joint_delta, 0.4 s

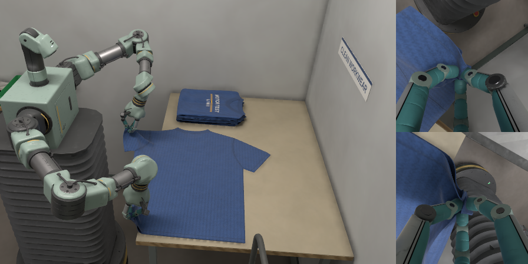R joints 89 53 -101 110 -116 106 23, 404 -278 851, -24 0 -97, -97 0 24, 4, tips 0 -6 146, 9 7 147, -10 6 146. L joints 108 44 -120 130 136 -87 100, 298 201 894, -35 0 -94, -94 0 35, 4, tips 0 4 147, 10 -7 146, -10 -8 147. Torso joints 318. Base. Camera 667 -1244 1936, -3 81 -58, 100 6 4

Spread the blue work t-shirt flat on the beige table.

R518463484420533545432526t500526482i469481473m531482473 L561471507379648412429528t500473481i468520473m531521473 B500500500
